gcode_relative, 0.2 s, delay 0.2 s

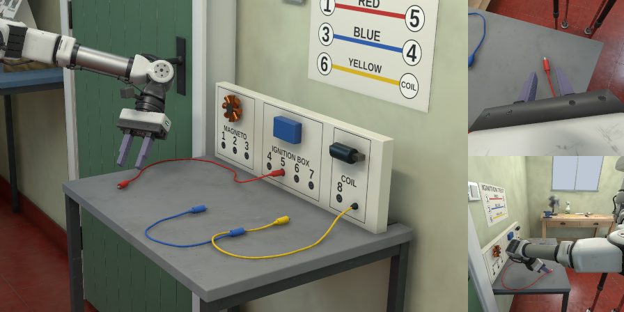R 651 39 850, -54 -35 -76, -54 84 0, 36. Base. Camera -94 -1470 1405, 54 79 -31, 83 -56 2

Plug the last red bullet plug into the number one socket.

G91 G1 X-6.1 Y-3.2 Z-8.0 A0.0 B0.0 C0.0 S28.5
